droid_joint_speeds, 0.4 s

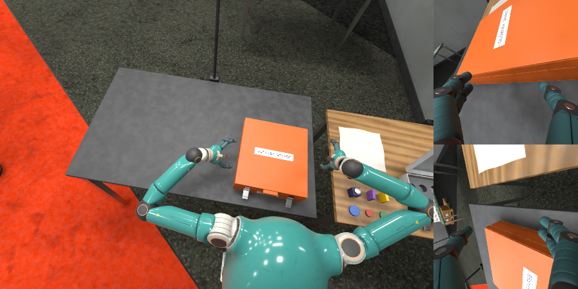R joints 123 87 -65 133 75 -86 -104, 529 -210 161, 64 -1 -77, -77 0 -64, 115, tips 0 -67 145, 12 66 147, -12 65 146. L joints 10 81 37 128 -69 55 -156, 455 256 109, 46 -69 -56, -82 -9 -56, 115, tips 0 67 146, 12 -65 147, -12 -65 147. Torso joints 316. Base. Camera -38 284 1124, 46 5 -89, 19 -98 5

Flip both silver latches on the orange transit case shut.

[-0.01, -0.01, -0.01, -0.02, -0.01, 0.01, -0.01, 0.09, 0.000, 0.000, 0.000, 0.000, 0.000, 0.000, 0.000, 0.000, 0.000, 0.01, 0.01, -0.03, -0.01, 0.00, -0.01, 0.00, 0.08, 0.000, 0.000, 0.000, 0.000, 0.000, 0.000, 0.000, 0.000, 0.000, 0.000, -0.207, 0.018, 0.009]
